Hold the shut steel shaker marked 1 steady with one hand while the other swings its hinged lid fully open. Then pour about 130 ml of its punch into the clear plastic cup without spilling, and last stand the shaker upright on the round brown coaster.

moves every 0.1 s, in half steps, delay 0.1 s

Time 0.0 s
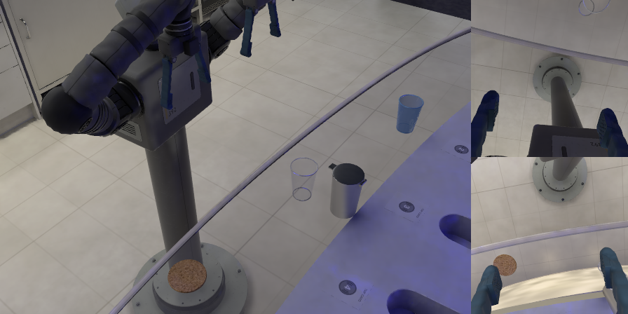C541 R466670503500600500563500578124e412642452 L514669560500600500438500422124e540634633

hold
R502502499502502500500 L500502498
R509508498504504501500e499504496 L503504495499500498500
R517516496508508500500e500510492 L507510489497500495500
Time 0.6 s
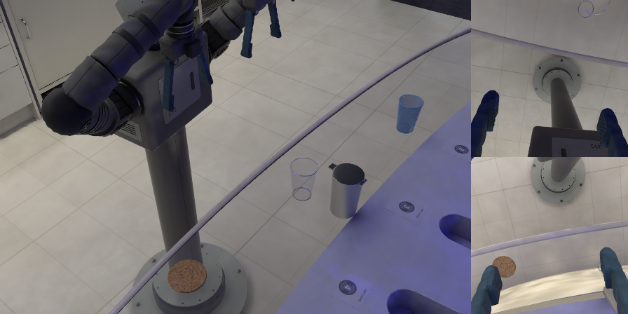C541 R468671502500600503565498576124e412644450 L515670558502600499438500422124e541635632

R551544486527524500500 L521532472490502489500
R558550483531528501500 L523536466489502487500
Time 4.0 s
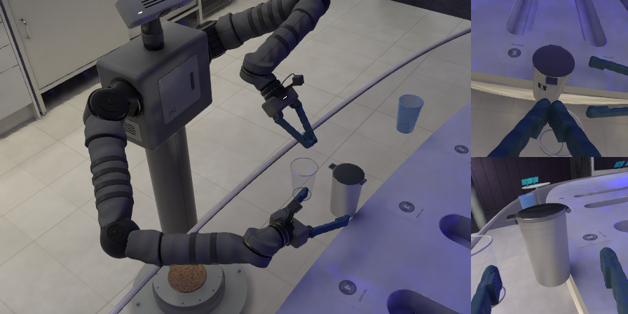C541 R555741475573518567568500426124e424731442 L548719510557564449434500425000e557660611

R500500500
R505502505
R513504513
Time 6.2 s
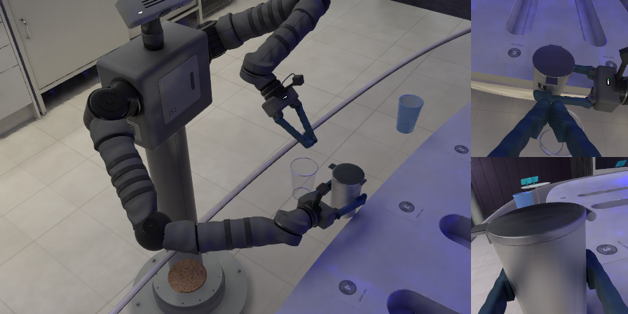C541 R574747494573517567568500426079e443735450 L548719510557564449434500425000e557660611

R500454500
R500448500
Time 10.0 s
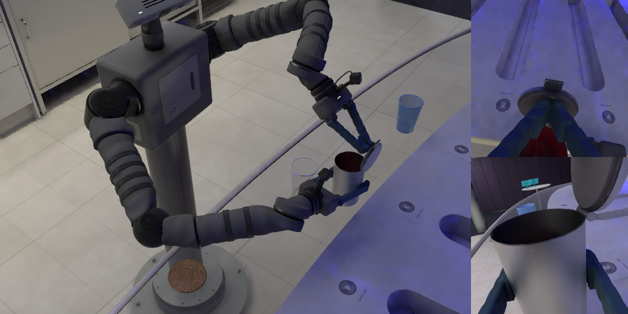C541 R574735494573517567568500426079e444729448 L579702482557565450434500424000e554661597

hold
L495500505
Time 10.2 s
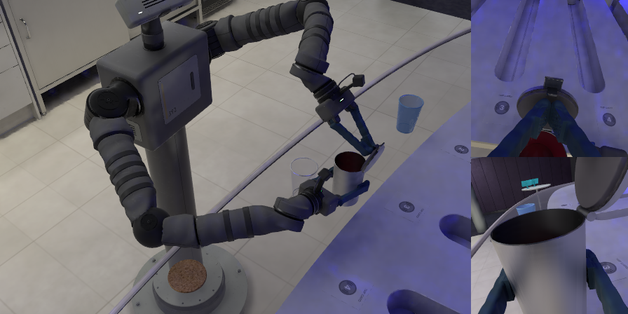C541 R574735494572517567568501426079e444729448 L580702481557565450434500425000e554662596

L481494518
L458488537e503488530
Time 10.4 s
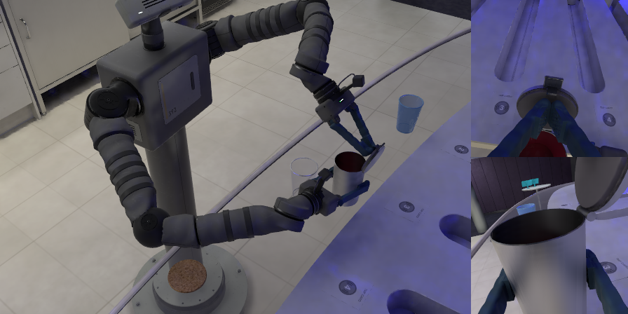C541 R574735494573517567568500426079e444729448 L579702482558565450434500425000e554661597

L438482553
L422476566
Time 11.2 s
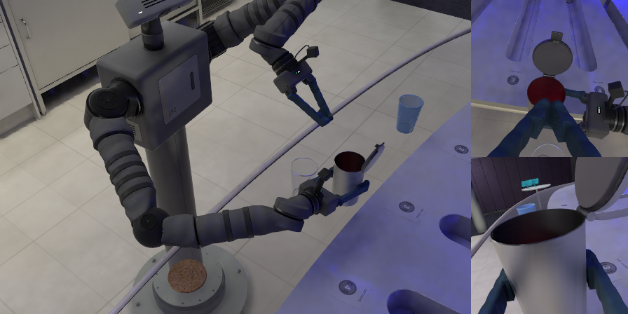C541 R574735494573517567568500426079e444729448 L554694504558564449434500425000e552650613

hold
hold
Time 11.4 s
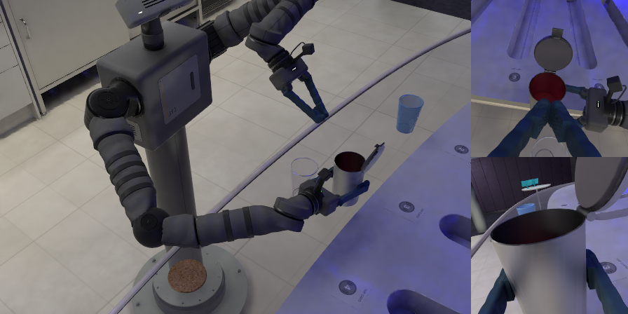C541 R574735494573517567568500426079e444729448 L552694505558564449434500425000e552649613

L498500500
hold
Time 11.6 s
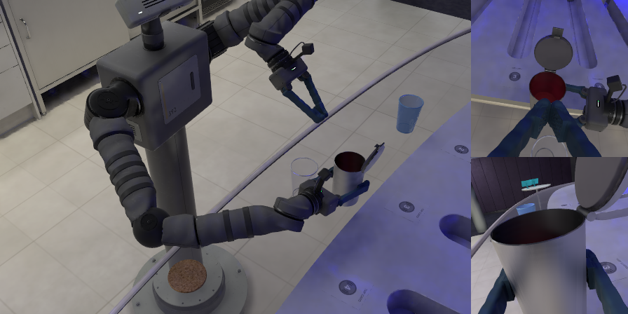C541 R574735494573517567568500426079e444729448 L552694505558564450434500425000e552649613

hold
hold
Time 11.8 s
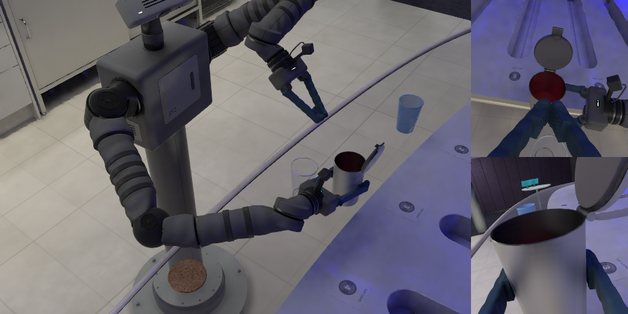C541 R574735494573517567568500426079e444729448 L552694505558564450434500425000e552649613

R496492499499500498500 L494500507
R493484496497502497500 L485500513502502500540
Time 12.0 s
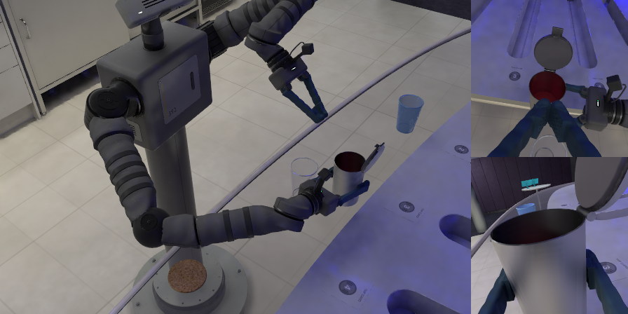C541 R574735494573517567568500426079e443729447 L552694506558564450434500425000e551649613

R489472493492504492500 L472500524503502503540
R488462491484504488500 L457500535503504503540
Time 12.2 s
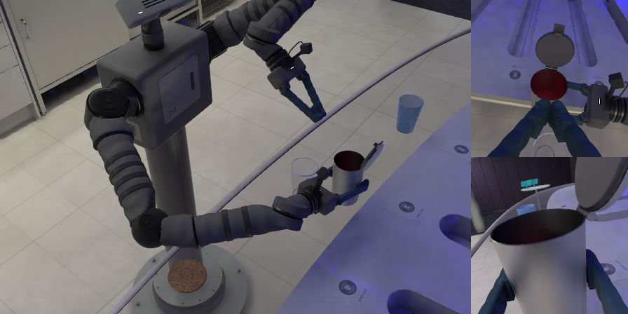C541 R573733493574517565567497426079e442728446 L550694507557565450434500425000e551648614

R482452488478506482500e473470477 L441502547505506505540e498494524
R479446485475508477500e467468474 L428504559507508506540
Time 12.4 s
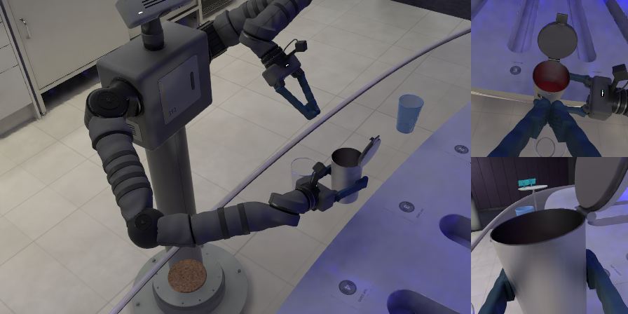C541 R572729492576518563565489425079e440726445 L545694511555566449432500426015e551648616

R477450484471508474500e461470474 L418504567506508508540
R477458484467510474500 L410504573508508508540
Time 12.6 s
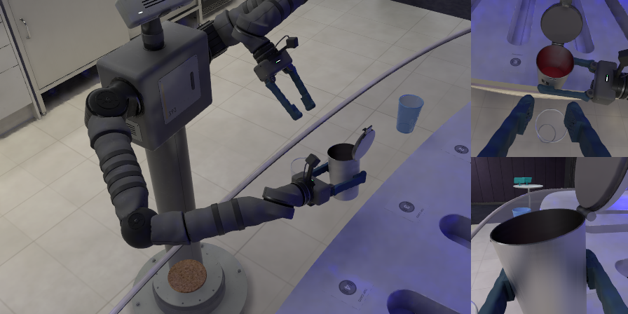C541 R570724491579517559561477425079e436723442 L538694517553568449430500428055e551647619

R478472482465510473500 L407504576508508508540
R478486482465510473500 L407506576508508508540
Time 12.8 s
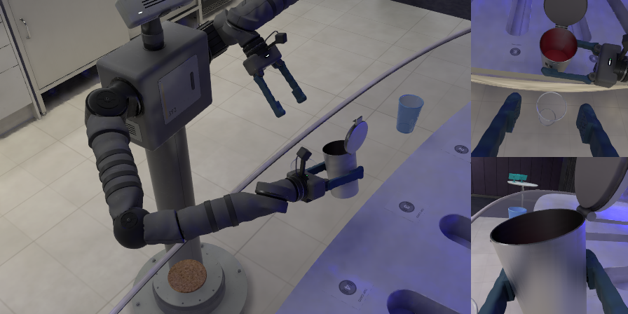C541 R568721490582517554556463426079e432721440 L529695524550570449429500430095e550645622

R476504482465510473500 L410506573508508508529
R477516484465512475500 L418506569508508508500
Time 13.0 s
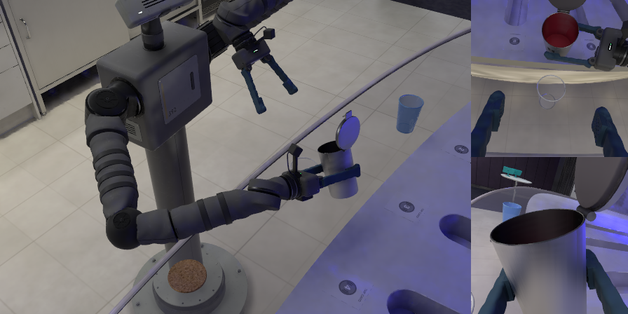C541 R566721488585515550550451429079e429720439 L521695531547572449427500432124e548643624

R479526487465510475500 L428504559509506506500
R480528489465510475500 L441502547507506506500
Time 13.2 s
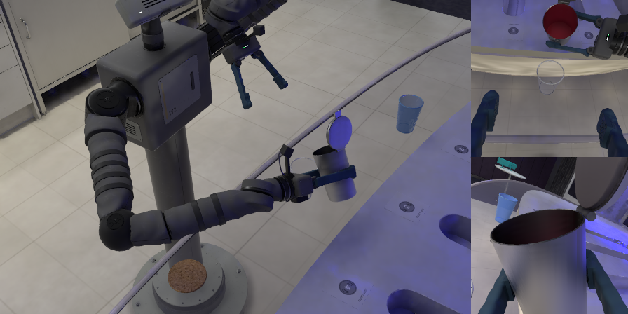C541 R564723486588514545543439433079e425720438 L515696537545574450425500434124e547642626

R483530494464508477500 L457502533
R483522502464504479500 L472502522503502503500
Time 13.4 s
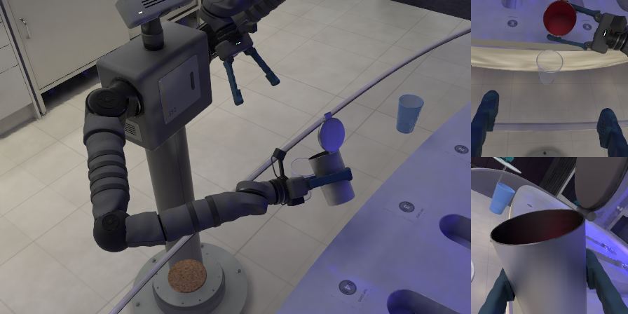C541 R562726486591512541536429440079e422720437 L510696541543575450424500435124e546641626

R488512505467502482500e486508499 L485502511503502503500
R490504508475500486500e490530506
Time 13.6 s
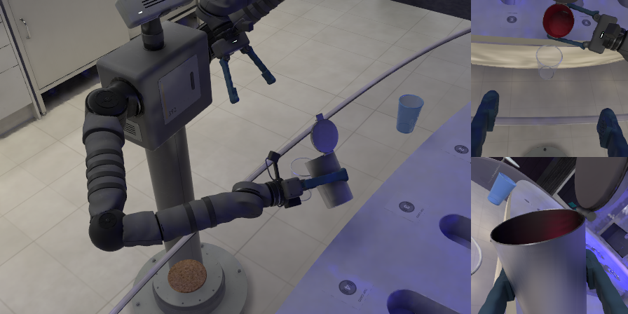C541 R561728486592510539531420448079e421719437 L508696542542576451424500435124e546640626

R494502507482500489500e492534508
R497498505488502491500e497522505
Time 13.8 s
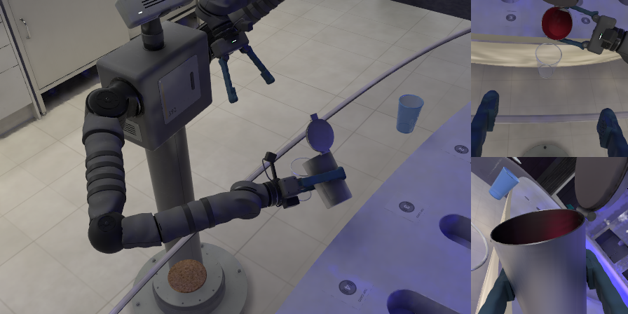C541 R560728487592510538528416453079e420722438 L508696542542577451424500435124e546640626

Re500510502
hold
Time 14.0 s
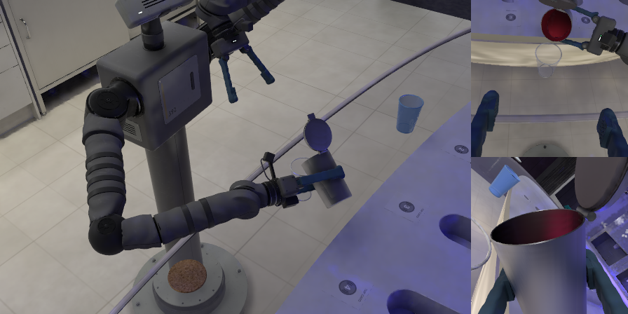C541 R560728487592509537526414455079e420724438 L508696542542577451424500435124e546640626

hold
hold
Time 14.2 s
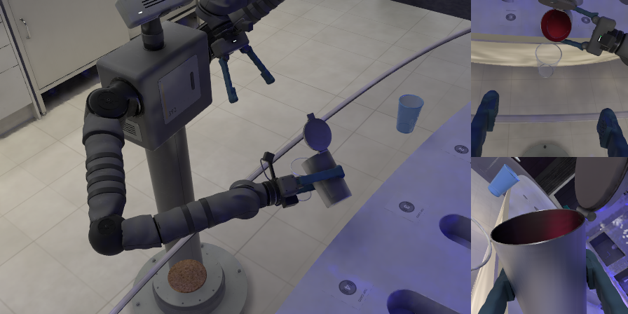C541 R560728487593509537526414455079e420724438 L508696542542577451424500435124e546640626

hold
hold
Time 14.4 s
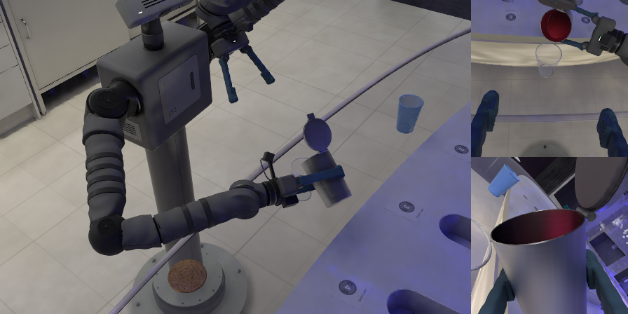C541 R560728487592509537526414455079e420724438 L508696542542577451424500435124e546640626

hold
hold
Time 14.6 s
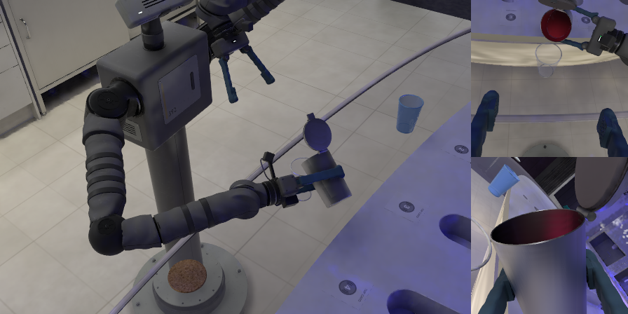C541 R560728487592509537526414455079e420724438 L508696542542577451424500435124e546640626

hold
hold
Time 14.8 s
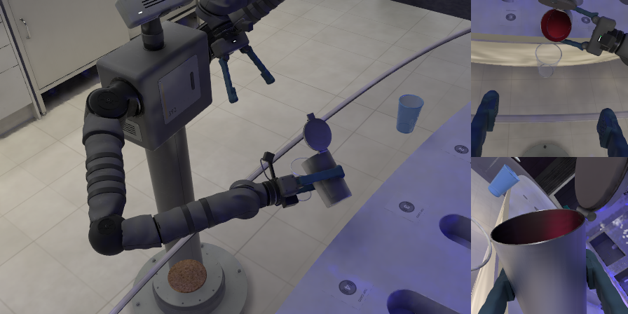C541 R560728487592509537526414455079e420724438 L508696542542577451424500435124e546640626

hold
hold
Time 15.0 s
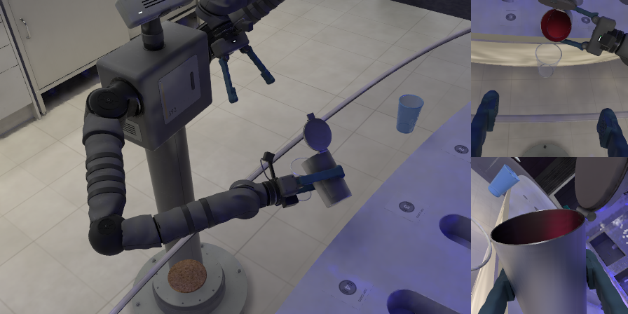C541 R560728487592509537526414455079e420724438 L508696542542577451424500435124e546640626

R500496502496498499500
R499494504493496496500
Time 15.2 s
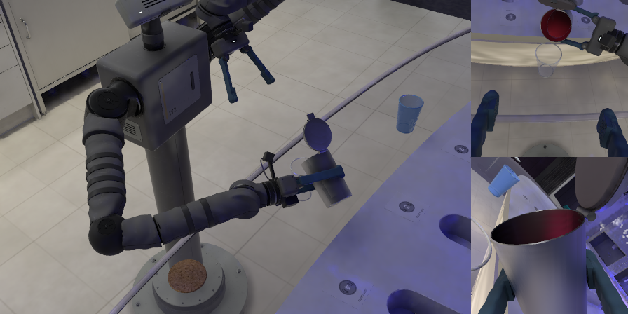C541 R560728487592509537526414456079e420723438 L508696542542577451424500435124e546640626

R497492505487496493500
R494490507486498490500
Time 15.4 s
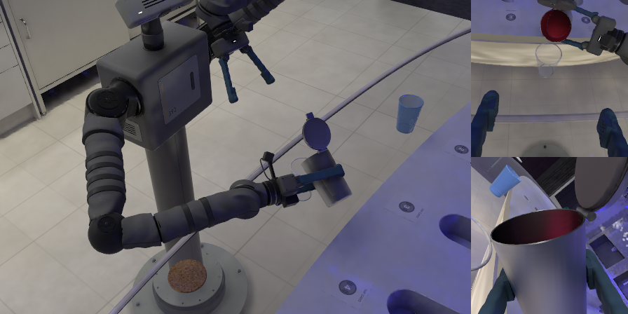C541 R560727488592508538525412459079e420720437 L508696542542577451424500435124e546640626

R494488509482500489500
R494488509482500489500
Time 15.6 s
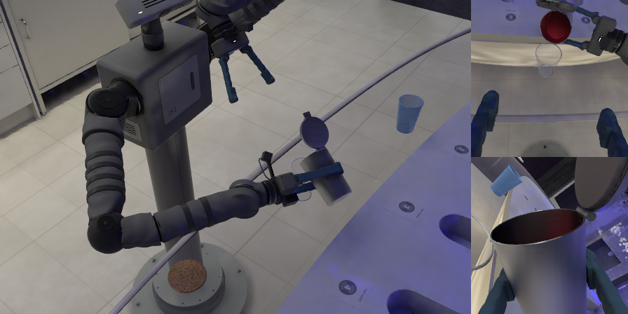C541 R559726488592507538522409464079e420723438 L508696542542577451424500435124e546640626

R496490507484500490500
R497490503488500491500
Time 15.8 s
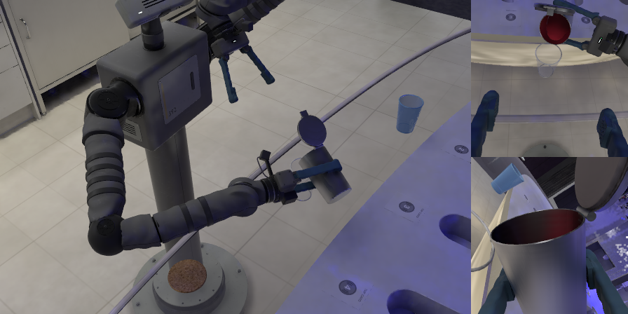C541 R559726489592506538519407469079e419725438 L508696542542577451424500435124e546640626

R499492504489500493500
R500492502489500493500
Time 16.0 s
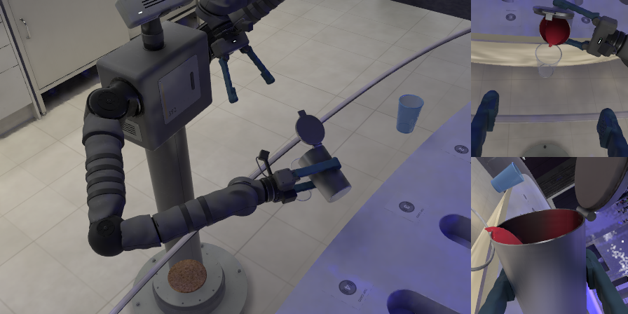C541 R559725489593505537517405472079e419725438 L508696542542577451424500435124e546640626

R500492502489500493500
R498492501487500493500
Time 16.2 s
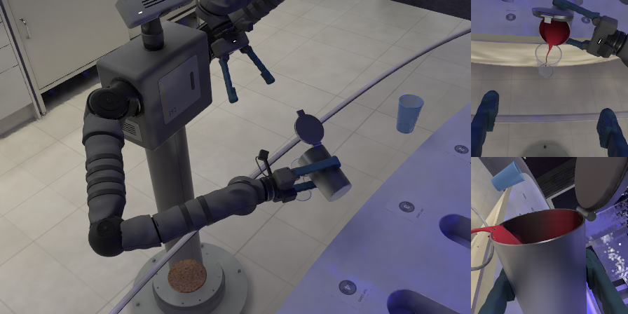C541 R559724489593505537515404476079e419726439 L508696542542577451424500435124e546640626

R498492501489500493500
R500494502491500494500
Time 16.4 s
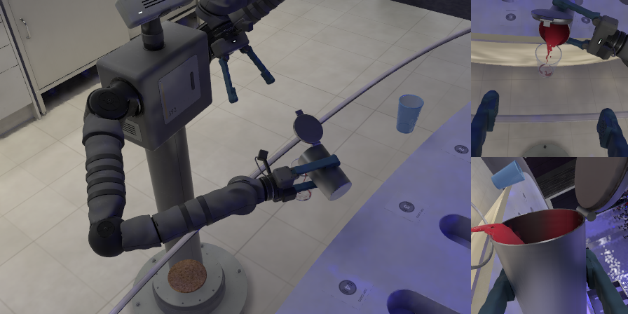C541 R559724490593504537513403479079e419726439 L508696542542577451424500435124e546640626

R500496502493500496500
R500496502495500497500
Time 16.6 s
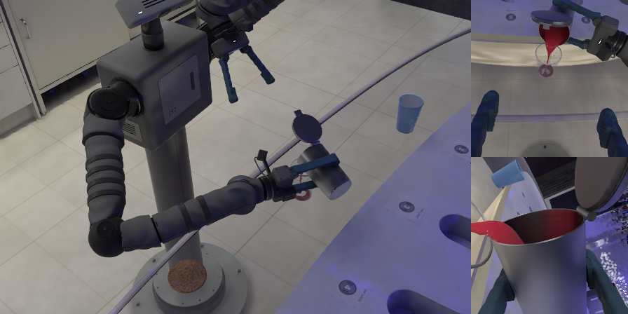C541 R559723490593504537511402482079e419727439 L508696542542577451424500435124e546640626

R498496501497500497500
R500498502497500497500
